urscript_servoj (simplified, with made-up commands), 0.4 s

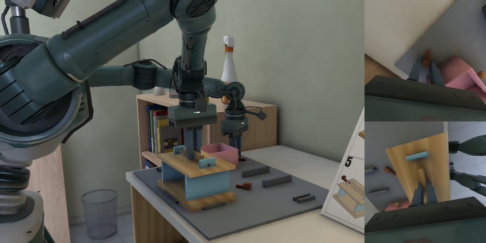R joints 123 19 -124 110 -65 61 156, 395 -59 111, 0 1 -100, -99 -14 0, 9. L joints 89 16 -105 47 -80 78 -18, 616 159 25, 0 -1 -100, -75 -66 1, 23. Torso joints 428. Base. Camera 122 -857 347, 29 94 -18, 95 -30 -4
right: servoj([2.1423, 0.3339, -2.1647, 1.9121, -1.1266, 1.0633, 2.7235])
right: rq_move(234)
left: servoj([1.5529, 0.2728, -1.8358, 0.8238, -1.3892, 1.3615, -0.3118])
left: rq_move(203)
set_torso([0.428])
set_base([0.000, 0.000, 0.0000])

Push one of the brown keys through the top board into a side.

right: servoj([2.1411, 0.3368, -2.1654, 1.9138, -1.1269, 1.0610, 2.7232])
right: rq_move(255)
left: rq_move(255)
